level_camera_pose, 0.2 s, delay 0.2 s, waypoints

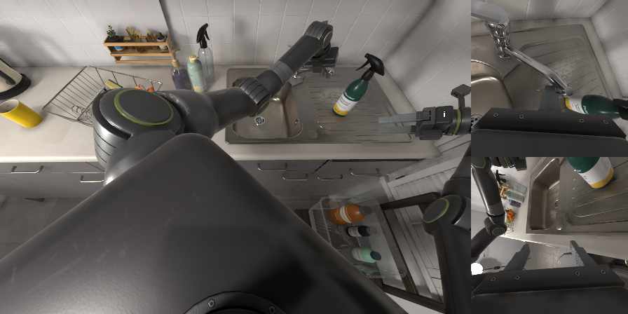R 467 397 316, -74 57 37, 65 74 16, 82. L 368 433 632, 52 80 31, 81 -36 -46, 0. Camera 572, 0 89 46, 100 0 0
R617599329426557537565574516082 L592608408552580531581464454000

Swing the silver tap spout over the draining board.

R616599329426557537565574516082 L601608412556577531579461452001
